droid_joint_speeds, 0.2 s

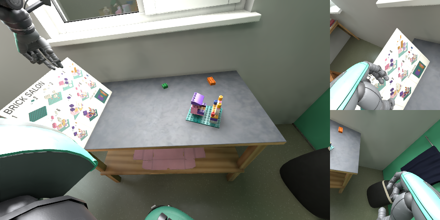R joints 63 113 -17 138 103 -71 40, 379 -298 356, 1 0 -100, 100 0 1, 28, tips 16 17 107, 16 76 108, 7 43 74, -10 40 66, -22 40 59. L joints 57 113 -38 86 82 -91 74, 337 687 319, 5 -21 -98, 6 -98 21, 42, tips 15 -18 124, 24 -75 126, 6 -75 125, -10 -40 66, -22 -39 60. Torso joints 172. Base. Head 32 36. Camera 167 46 514, 54 43 -72, 52 -85 -12

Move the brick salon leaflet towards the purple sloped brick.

[0.01, 0.01, 0.00, 0.00, 0.00, 0.00, 0.00, 0.71, 0.000, 0.000, 0.000, 0.000, 0.000, 0.000, 0.000, 0.000, 0.000, 0.000, 0.000, 0.000, 0.000, 0.000, 0.000, -0.24, -0.23, 0.36, -1.02, -0.14, -0.15, -0.39, 0.57, 0.000, 0.000, 0.000, 0.000, 0.000, 0.000, 0.000, 0.000, 0.000, 0.000, 0.000, 0.000, 0.000, 0.000, 0.000, 0.000, 0.000, 0.000, 0.00, 0.00, 0.00]
